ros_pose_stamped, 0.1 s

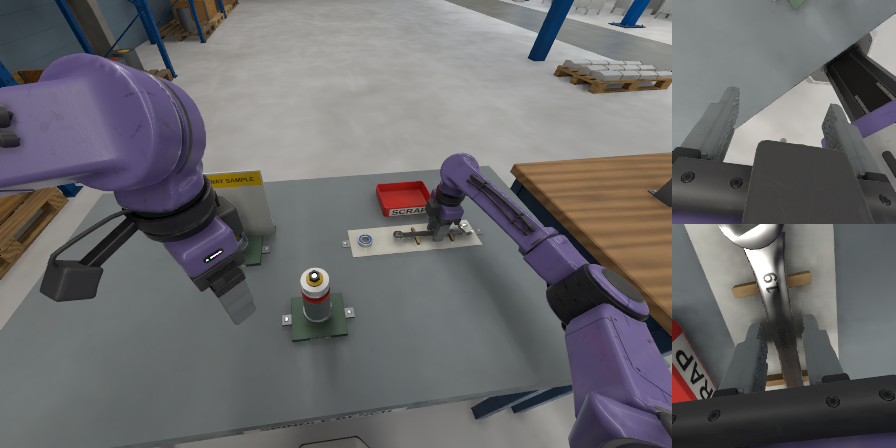R 613 -354 20, 0 -1 -100, -100 1 0, 34. L 324 111 290, 0 0 -100, -76 -64 0, 80. Base. Head -7 46. Camera 130 -10 588, 69 -8 -72, -12 -99 0
right_pose: {position: {x: 0.6129, y: -0.3539, z: 0.0198}, orientation: {x: 0.705, y: -0.710, z: 0.003, w: 0.001}}
right_gripper: {position: 0.0345}
left_pose: {position: {x: 0.3241, y: 0.1106, z: 0.2904}, orientation: {x: 0.907, y: -0.422, z: -0.001, w: 0.001}}
left_gripper: {position: 0.0800}
base: {forward: 0.0000, left: 0.0000, turn_left: 0.000}
head: {pan: -0.120, tilt: 0.801}

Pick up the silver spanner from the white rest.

right_pose: {position: {x: 0.6130, y: -0.3542, z: 0.0195}, orientation: {x: 0.704, y: -0.710, z: 0.003, w: 0.001}}
right_gripper: {position: 0.0000}
left_pose: {position: {x: 0.3241, y: 0.1104, z: 0.2904}, orientation: {x: 0.907, y: -0.422, z: -0.001, w: 0.001}}
base: {forward: 0.0000, left: 0.0000, turn_left: 0.001}
